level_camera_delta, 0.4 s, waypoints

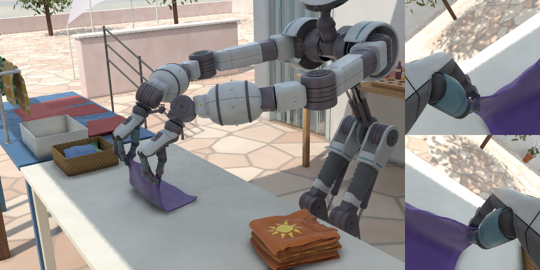R -307 616 1705, 0 100 -1, -85 -1 -52, 0, tips 22 54 153, 29 70 156, 4 60 153. L -193 618 1514, -1 100 -1, 86 1 52, 0, tips 23 -46 154, 31 -64 155, 7 -61 153. Base. Camera 747, -2 30 95, 100 5 0

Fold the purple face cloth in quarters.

R502501503499499502501t504537482i499473488m502490495 L504501505499499502500t503461482i498526487m500507495 B500500500
